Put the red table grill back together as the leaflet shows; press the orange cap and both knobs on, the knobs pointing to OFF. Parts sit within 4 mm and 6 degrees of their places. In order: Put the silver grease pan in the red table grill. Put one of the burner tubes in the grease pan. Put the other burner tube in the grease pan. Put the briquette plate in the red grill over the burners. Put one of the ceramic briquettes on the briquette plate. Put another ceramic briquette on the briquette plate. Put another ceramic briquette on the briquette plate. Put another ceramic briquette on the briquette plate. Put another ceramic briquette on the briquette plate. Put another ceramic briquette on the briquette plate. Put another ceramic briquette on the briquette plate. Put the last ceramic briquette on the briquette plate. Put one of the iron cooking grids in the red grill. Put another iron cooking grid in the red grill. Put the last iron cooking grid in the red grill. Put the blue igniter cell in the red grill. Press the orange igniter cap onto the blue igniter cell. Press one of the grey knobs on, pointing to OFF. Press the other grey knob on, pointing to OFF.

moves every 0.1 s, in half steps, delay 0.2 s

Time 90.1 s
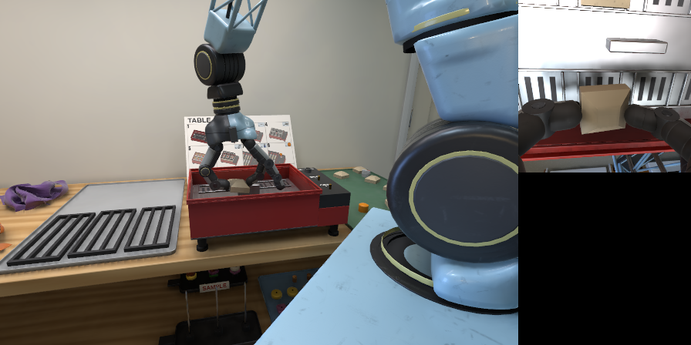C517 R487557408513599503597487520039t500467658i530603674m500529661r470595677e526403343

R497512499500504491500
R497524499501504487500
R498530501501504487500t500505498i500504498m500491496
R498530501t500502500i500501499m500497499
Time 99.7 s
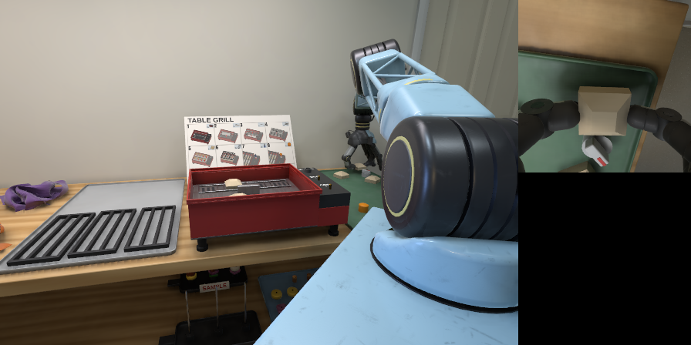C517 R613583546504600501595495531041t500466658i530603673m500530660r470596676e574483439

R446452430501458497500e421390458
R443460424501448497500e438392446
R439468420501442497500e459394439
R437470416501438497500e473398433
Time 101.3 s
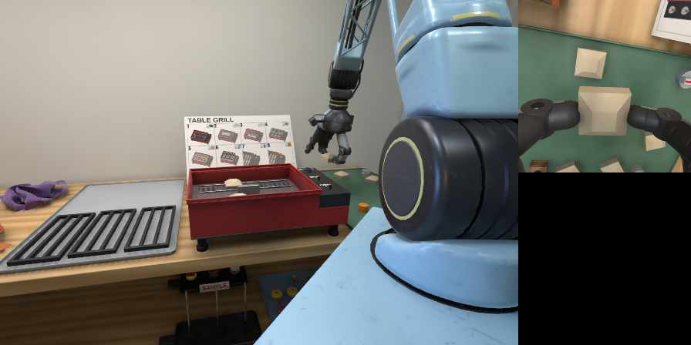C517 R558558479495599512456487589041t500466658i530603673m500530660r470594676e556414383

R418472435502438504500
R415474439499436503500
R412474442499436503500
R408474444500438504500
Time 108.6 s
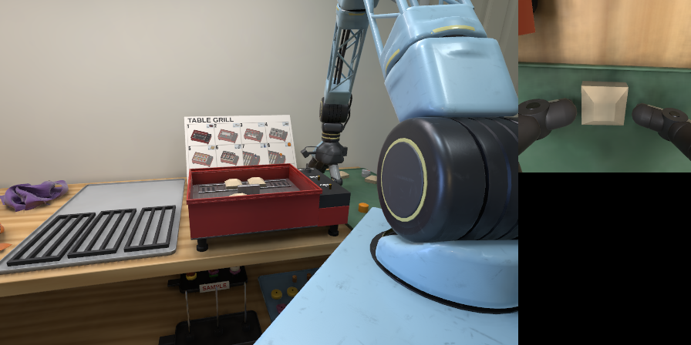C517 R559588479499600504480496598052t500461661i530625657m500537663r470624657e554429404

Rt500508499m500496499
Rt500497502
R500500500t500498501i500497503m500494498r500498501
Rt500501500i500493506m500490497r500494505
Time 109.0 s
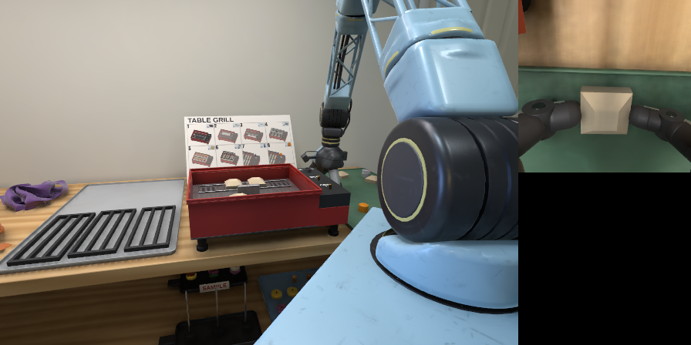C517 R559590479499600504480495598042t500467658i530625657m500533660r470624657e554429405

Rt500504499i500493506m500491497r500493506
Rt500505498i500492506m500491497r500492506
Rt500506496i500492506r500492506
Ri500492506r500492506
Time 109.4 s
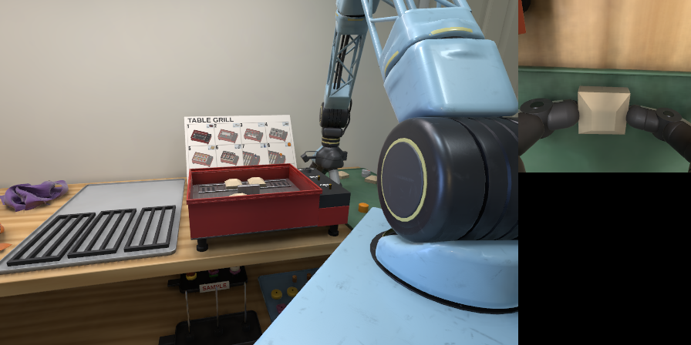C517 R559590480499600504480496598041t500465659i530618663m500530659r470619662e554429405

Rt500507496i500492505m500489497r500492505
R500490500i500492505r500492505
R499478498t500507498i500492505r500493504
R499458498500496500500i500492505r500493504
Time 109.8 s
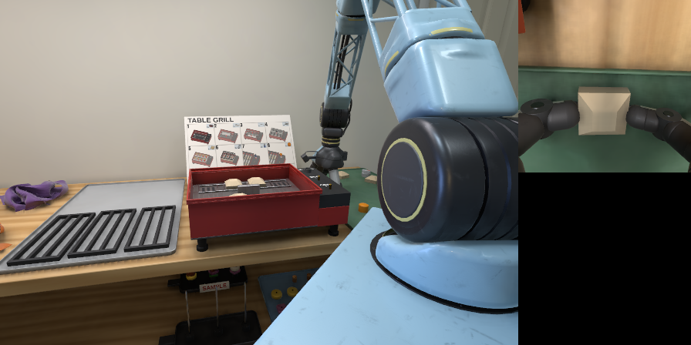C517 R560590480499600505480495598041t500466658i530610669m500530660r470608670e554429405

R497436497500490500500
R495418493502478499500i500496502r500495502
R490410487503468501500
R484412479503464501500t500506498r500497501
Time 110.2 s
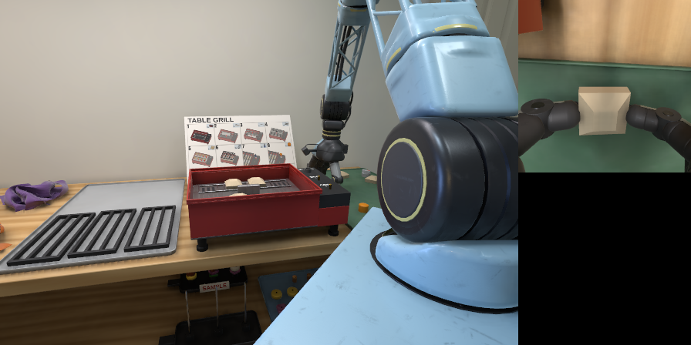C517 R559580479499600505475495597040t500466658i530601674m500530660r470600674e554423397

R480418474503462501500i500498501r500496501
R472426466503462503500
R467432458502462504500
R462444451502462504500
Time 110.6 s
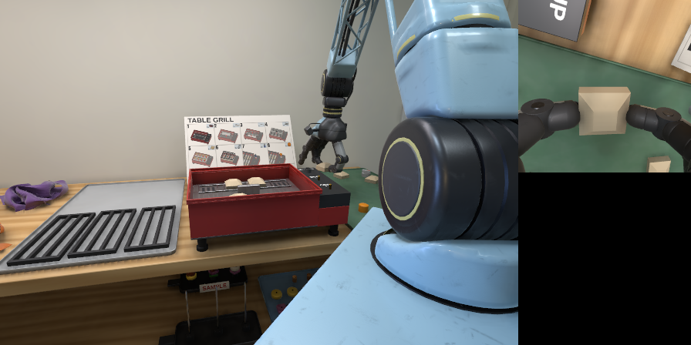C517 R556564475497600507453493588040t500466658i530599675m500530660r470596675e556415386

R454456444502460504500
R450470439502462504500
R448478435502462504500
R445490434502462504500
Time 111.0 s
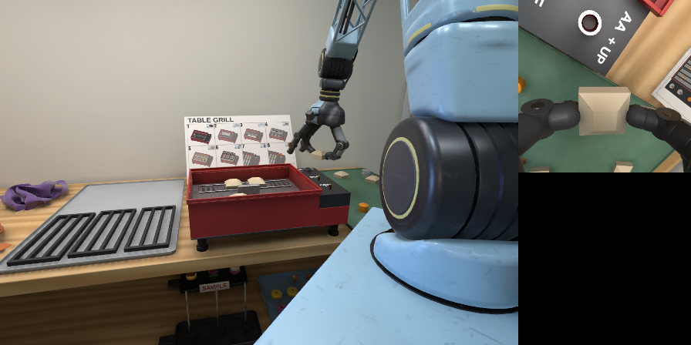C517 R547551464492599507428489568040t500466658i530598675m500530660r470594676e557406368

R445494432502462504500
R445498432500462504500
R445498432500462504500
R445498434500462504500
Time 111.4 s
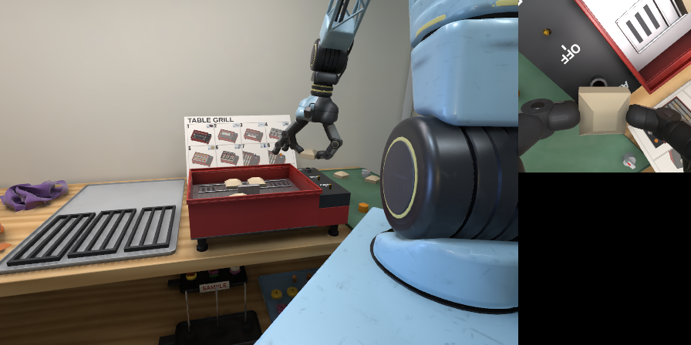C517 R535548449488599506412486545040t500466658i530598675m500530660r470594676e555403357

R445498434500462504500
R445500432500462504500
R445502434500462504500
R445504434498462505500
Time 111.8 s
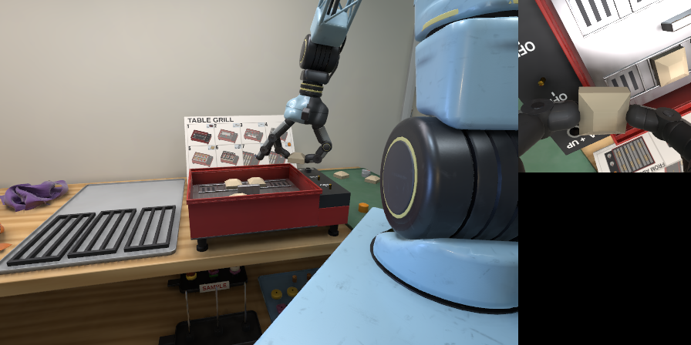C517 R523548435484599503403483518040t500466658i530598675m500530660r470594676e553401349

R445508434497462503500
R445516434497466503500
R446524436499472503500
R460528454499482503500
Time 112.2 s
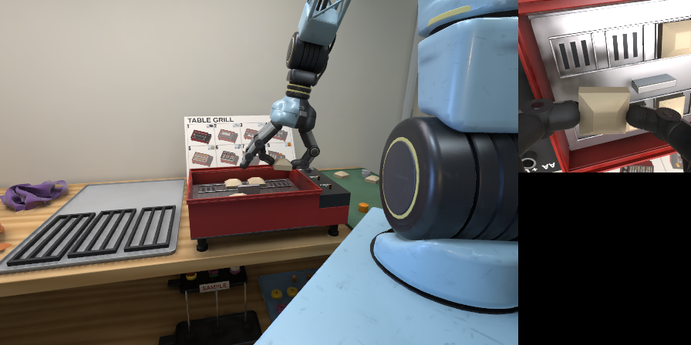C517 R513549423481598498402481494040t500466658i530598675m500530660r470594676e552400345

R477528473499492503500
R491522489
R498512496
hold
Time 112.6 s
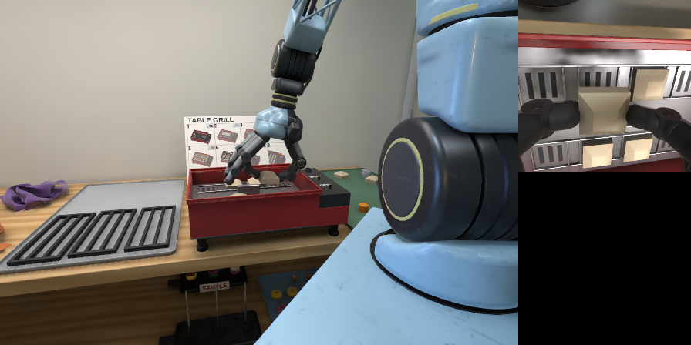C517 R504555412480598495404480480040t500466658i530598675m500530660r470594676e550400346

hold
hold
Ri500499500m500488495
R500500500
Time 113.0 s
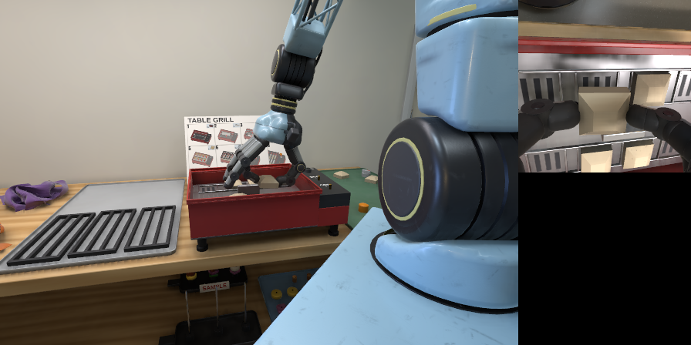C517 R504556412480598495404479480040t500466658i530598675m500530660r470594676e550400347

R497508499501500497500
R497516499t500506499i500497501
R500526500501498497500e505506531
R502534499t500504499i500499500m500491497e505508537
R500530500t500502499i500501500m500497499e501508532
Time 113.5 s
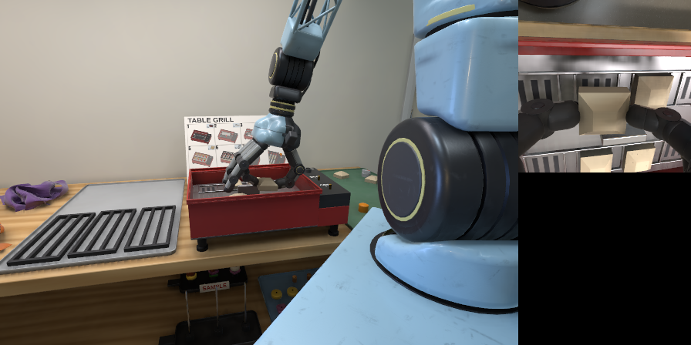C517 R504559412482598495404481480041t500466658i530595676m500530660r470594676e550401350

R497522499t500500499i500502499m500501500e499506522
R500512500e501504513
R502508499t500499500m500501500
R500504500t500497500i500514493m500504500r500513493
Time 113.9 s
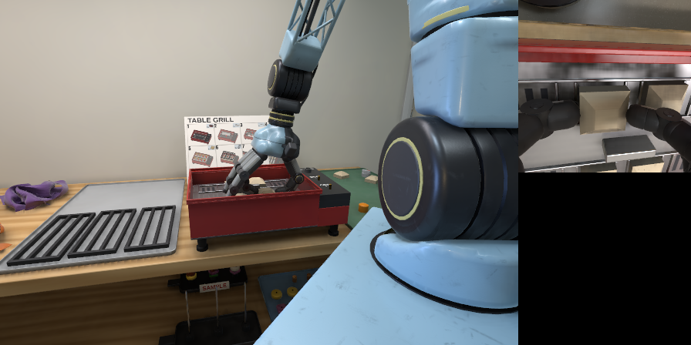C517 R504564411482598495404481479041t500466658i530596676m500530660r470594676e550402355

Rt500498500i500520488r500522488
Ri500518488
Ri500514490r500512492
Rr500509493
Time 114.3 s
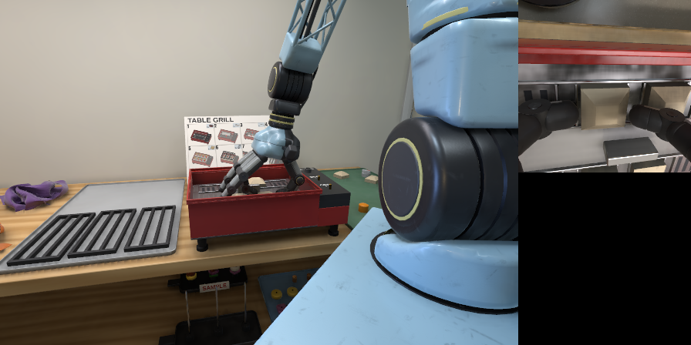C517 R504565412482598495404481479047t500464658i530614666m500534660r470613666e550403356

Ri500506495r500508494
R500498500r500506495
R500488500i500502498r500503497
R500474500t500497503i500504496m500503502
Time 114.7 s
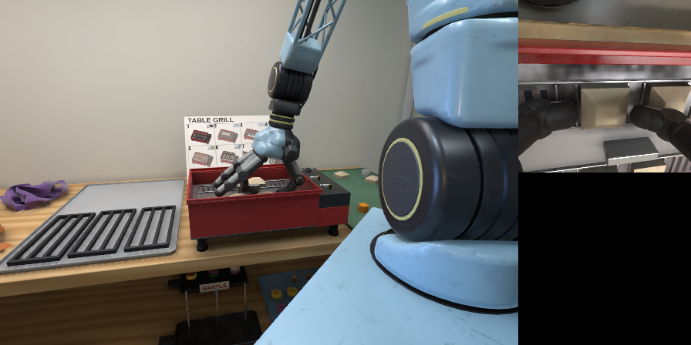C517 R504565412482598495404481479047t500464658i530621660m500534660r470623659e550403356

R503452503r500502499
R508432508499500498500m500502502
R516416521499498498500i500505496
R525414537501496497500
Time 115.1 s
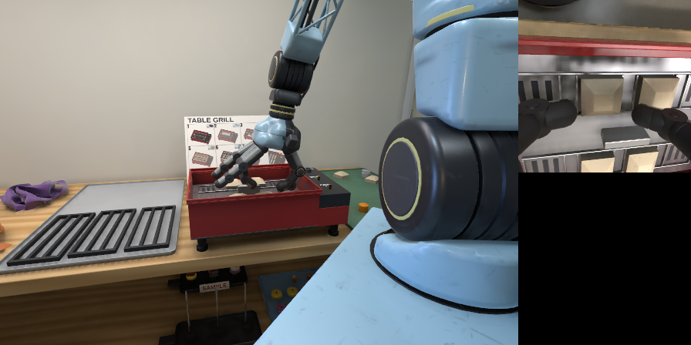C517 R505556412482598496404481479052t500461660i530621660m500537662r470625656e551400346

R540432557501494497500i500503497
R552454571498492496500
R561480585498492496500
R566500591500494496500
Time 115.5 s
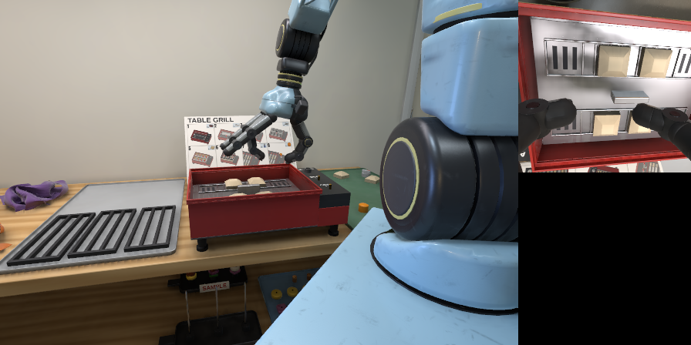C517 R512541423484599495405483475053t500461661i530625657m500537663r470625657e552399341

R566514591503494497500
R566522591503492497500
R566526591502492495500
R566528591502492495500e531528582
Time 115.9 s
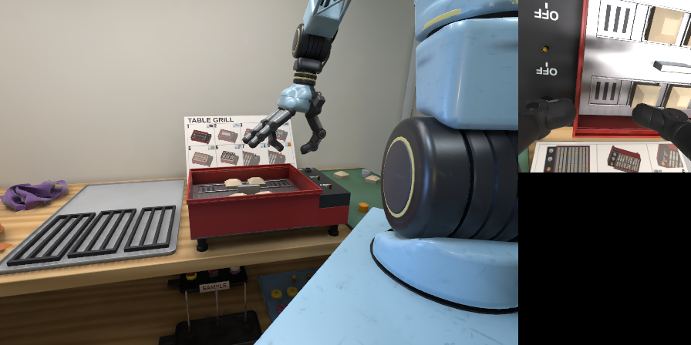C517 R526543442486599495406485470053t500461661i530625656m500537663r470625657e556403356

R565526590503494497500
R565526590503494497500
R563526590503492497500
R563526590503492497500
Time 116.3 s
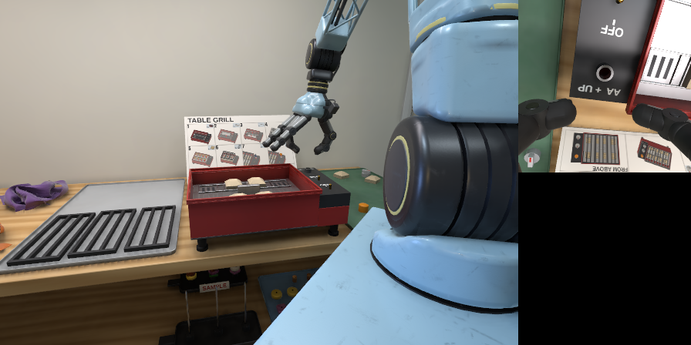C517 R540548461489599495407487465053t500461661i530625656m500537663r470625657e562409374

R565526590503494497500
R565526590503494497500
R562526589503492497500
R565524590505492496500
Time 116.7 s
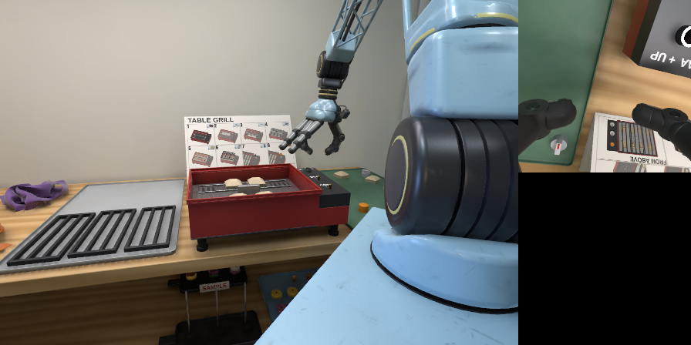C517 R554554481491599495409489459053t500461661i530625656m500537663r470625657e568418389

R564524588505494496500
R564526588503494497500
R563526590503492497500
R563528590505492496500
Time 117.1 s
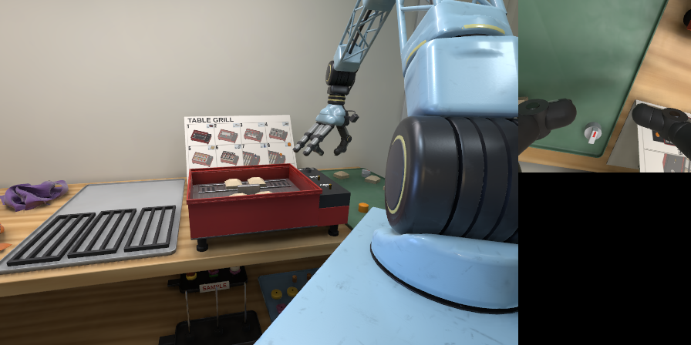C517 R566558497493600495411492455053t500461661i530625656m500537663r470625657e573427400

R562530589505492496500
R561534587503494497500
R558542579504496498500
R550548570504496498500
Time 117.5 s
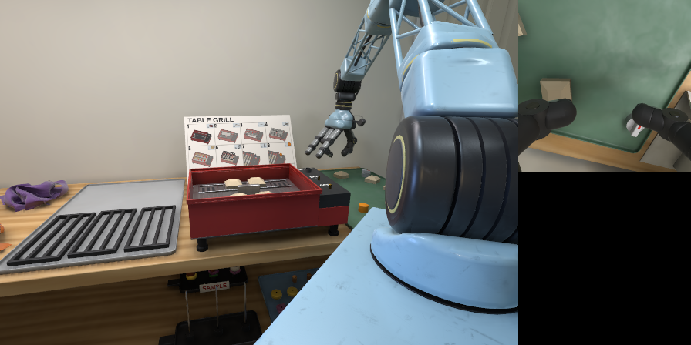C517 R581565519495600496414494449053t500461661i530625656m500537663r470625657e580446417

R534544548
R516538528
R507524510
R501510502
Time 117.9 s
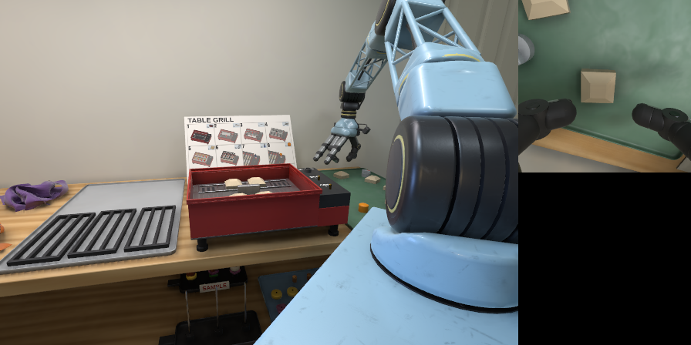C517 R589574529496600496415494448053t500461661i530625656m500537663r470625657e583457424

R500504500
hold
hold
R497510499
R497524499
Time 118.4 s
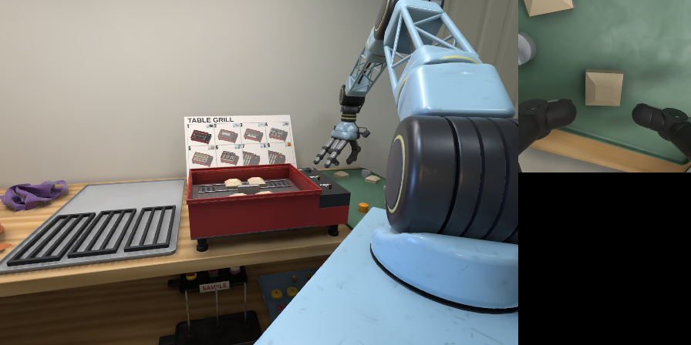C517 R589577530496600498415495448053t500461661i530625656m500537663r470625657e583460426

R498544501500502500500
R501556502
R500550500
R500538500t500502497m500498497
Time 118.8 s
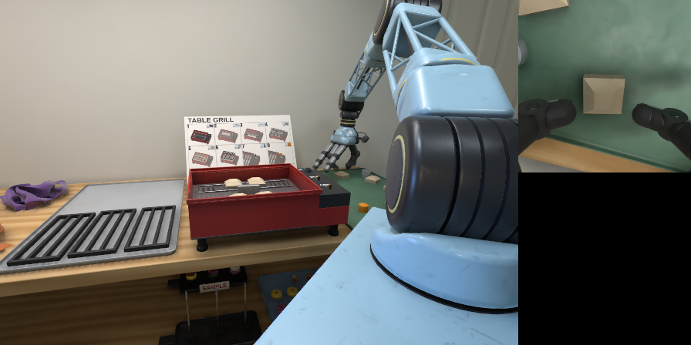C517 R589585530496600497414495448053t500461661i530625656m500537663r470625657e583464428

R500520500t500506497m500494497
R500512500t500509498
Rt500509499m500496499
Rt500497502i500499501m500499500
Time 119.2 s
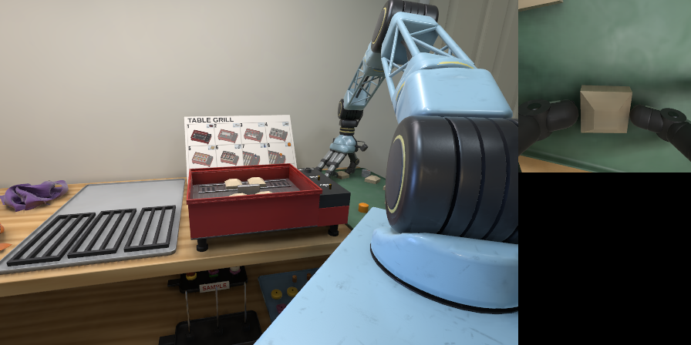C517 R589590530496600497414495448044t500466658i530625656m500533660r470625657e584467430

Rt500498501i500496503m500494498r500498502
Rt500501500i500493506m500490496r500494505
Rt500504499i500493506m500490496r500492507
Rt500504498i500492506m500491497r500492506
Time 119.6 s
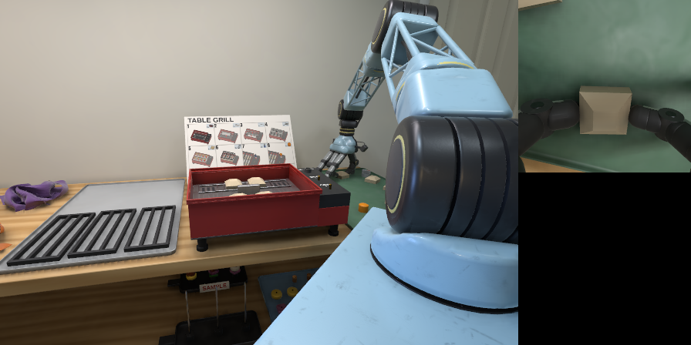C517 R589591530496600498414495448043t500465659i530622659m500531660r470624658e584467430

Rt500505497i500492506m500492498r500492506
Rt500507496i500492506m500490498r500492506
R500498500i500492505r500492505
R500490500i500492505r500492505
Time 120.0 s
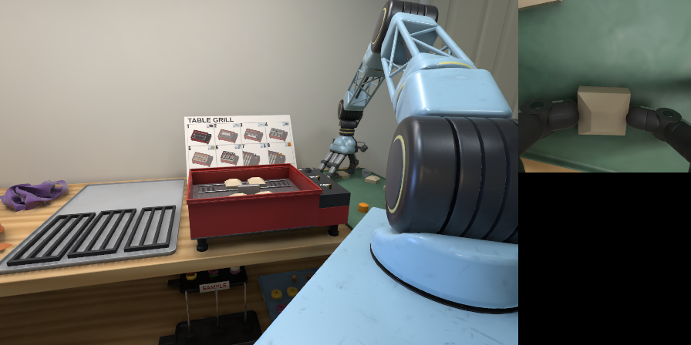C517 R589591530496600498414495448041t500465658i530613666m500530659r470614666e584467430

R499478498i500492505r500493504
R498456496500498500500t500506498i500492505m500489496r500493504
R495434493500494500500i500493504r500494503
R490412482500488500500r500495503
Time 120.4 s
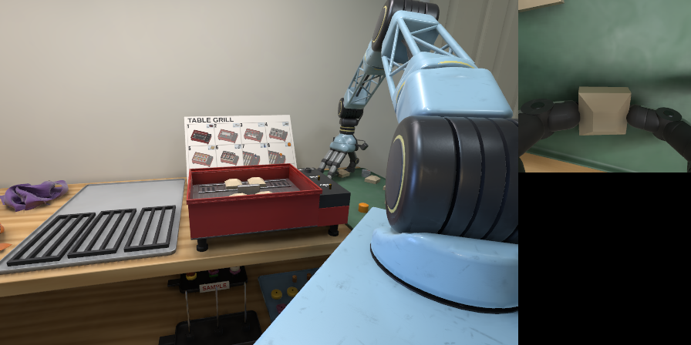C517 R589586530496600497415495448041t500466657i530603673m500530660r470604672e584464428

R482404469499482503500r500495502
R471406449497476503500
R461420436495472504500
R451438421495470504500i500498500r500498501
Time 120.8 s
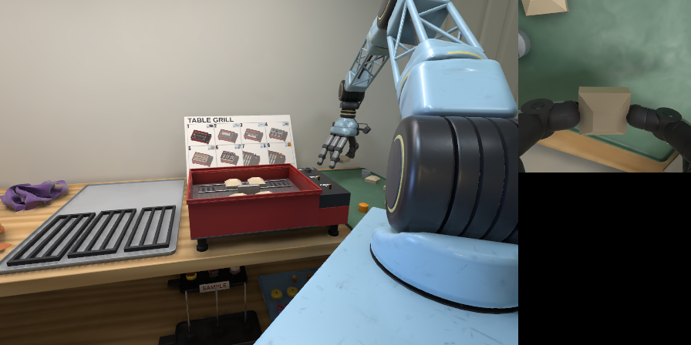C517 R585567524495600497422494438041t500466657i530598675m500530660r470597675e583451420

R447452412495470504500
R444466406493472503500i500498501
R442478405493472503500
R442486405493470503500
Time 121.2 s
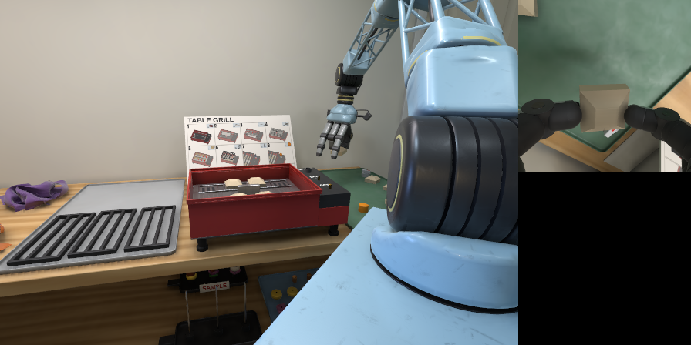C517 R575557506494600493437491423039t500467657i530596675m500529660r470595676e581435407

R443486403493470505500
R443488403493470503500
R441488404493470503500
R441488404494470502500
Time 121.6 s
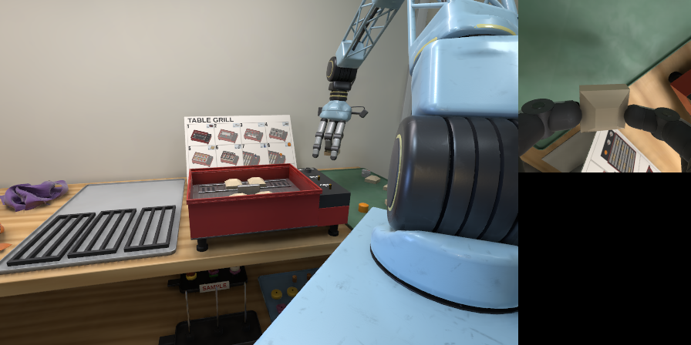C517 R563554485494599488456487411039t500467657i530596676m500528660r470595676e578424395

R441486404494472502500
R440486402492472501500
R441488404492470501500t500507498i500499500m500490496
R441488404492470501500
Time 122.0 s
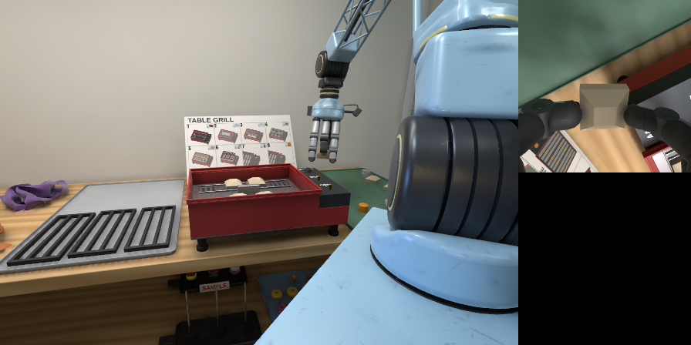C517 R550551465496599484476483404038t500467657i530596676m500528660r470595676e573416383

R441488404493470503500
R441488404492470501500
R441488404494472501500
R439492404494472501500
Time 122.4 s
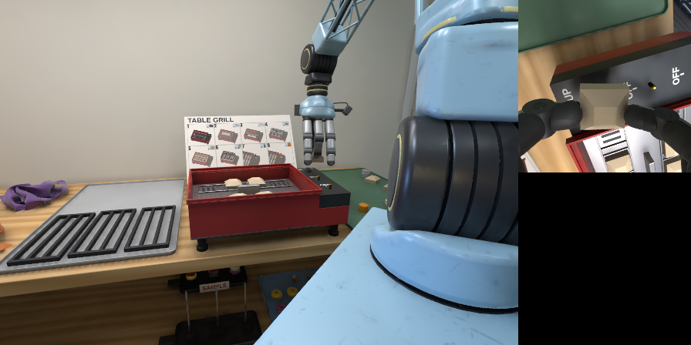C517 R538548444500598479497479402038t500467658i530594676m500528660r470595676e567409372

R441496404494472501500
R444506411494478501500
R450514419496484500500
R466524441496492500500
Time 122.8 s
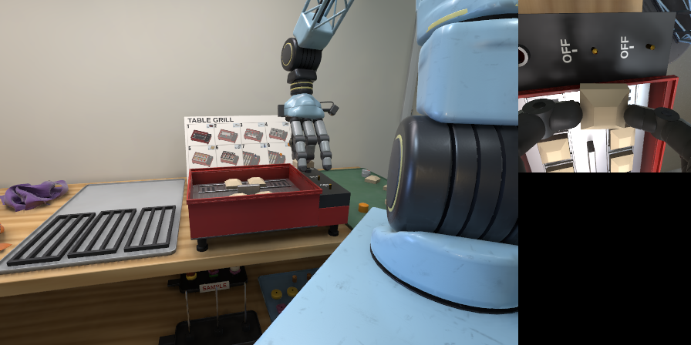C517 R526548424504597477516476404038t500467658i530594676m500528660r470595676e560404361

R481528467
R492522486
R497510497
hold
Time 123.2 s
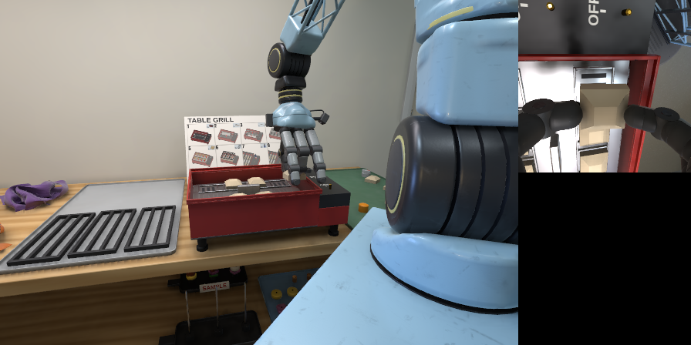C517 R521553416505597475519474405038t500467658i530594676m500528660r470595676e558404361

R501500502
hold
R500500500
R500502500
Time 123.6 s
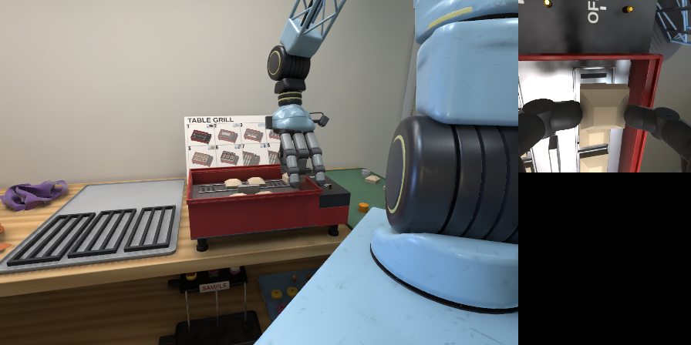C517 R521553416505597475519474405038t500467658i530594676m500528660r470595676e559404361

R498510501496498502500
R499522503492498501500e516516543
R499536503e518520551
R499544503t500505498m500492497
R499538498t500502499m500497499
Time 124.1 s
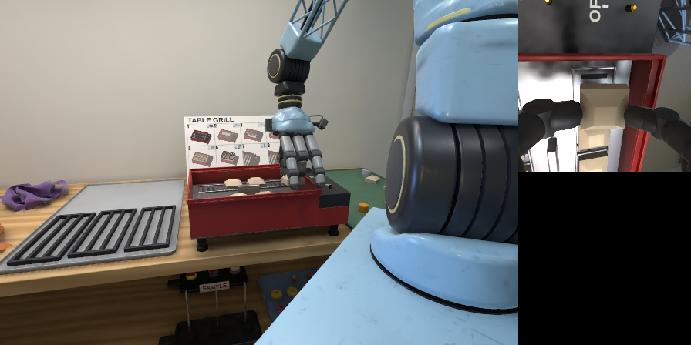C517 R521556416505596472520471406038t500467658i530594676m500528660r470595676e561407369

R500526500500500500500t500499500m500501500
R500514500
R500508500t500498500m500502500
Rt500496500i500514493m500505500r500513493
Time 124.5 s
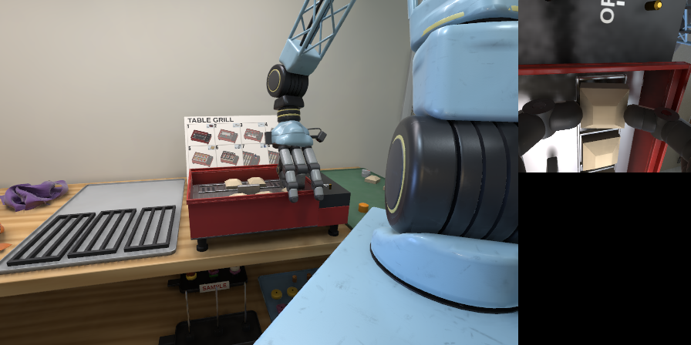C517 R521563416505596471520471407038t500467658i530594676m500528660r470595676e562409374

Rt500497500i500520489r500517491
R500500500i500522486r500520487
Ri500515490r500515489
Ri500510492r500512490
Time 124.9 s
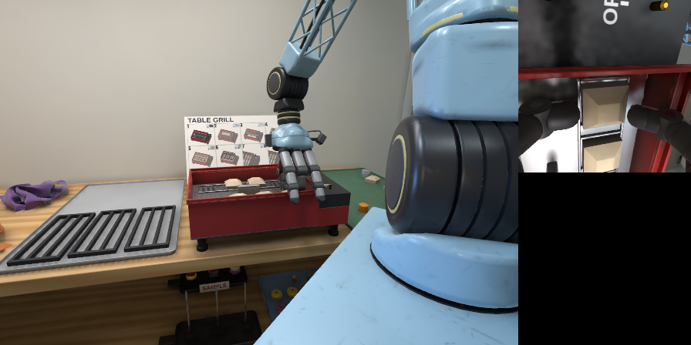C517 R521564416505596471520471407045t500464658i530610668m500533660r470609669e562410375

Ri500506495r500508494
R500498500i500504496r500505496
R500490500
R500476500t500498502m500502502
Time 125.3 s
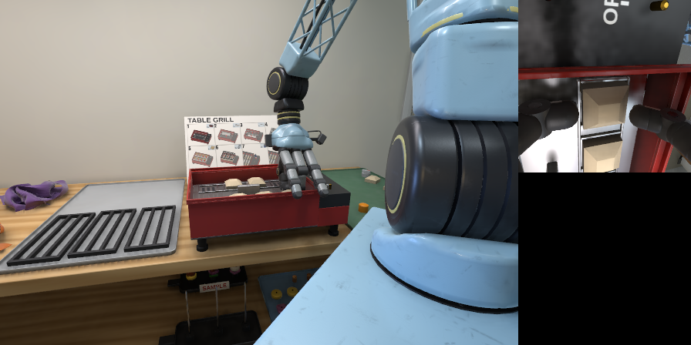C517 R521564416505596471520471407046t500464658i530622660m500534660r470624658e562410375

R504456505i500504496m500503503
R512440512t500498502
R527438527500502500500
R542448543500504500500t500499501
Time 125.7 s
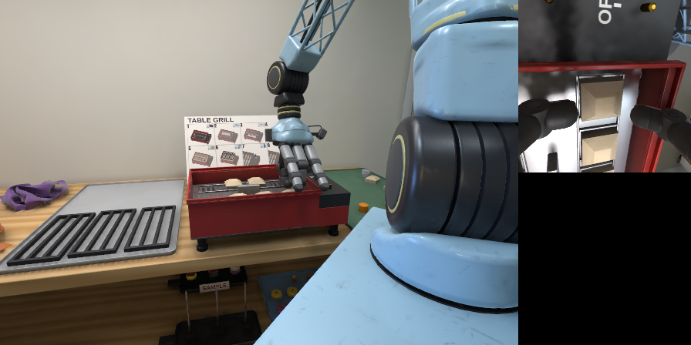C517 R521559416505596471520471407050t500463659i530621660m500535662r470624657e562408370

R558468560500510500500
R570486572503516501500
R576504576504520500500
R577516578506524499500
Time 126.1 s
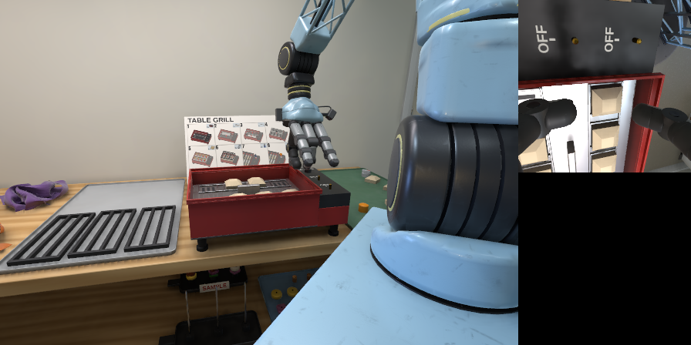C517 R531548427503596472516472405052t500461661i530621660m500537663r470624657e565406366

R575522579508526499500
R575526579508526499500
R576526576508526499500
R575528577508526499500
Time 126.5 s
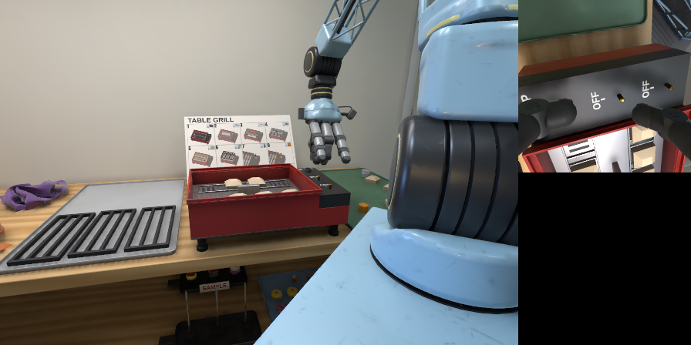C517 R547551444498597476499476403052t500461661i530621660m500537663r470624657e572411375

R575526577510526498500
R575528577509526496500
R575526577507526497500
R575528577507526497500
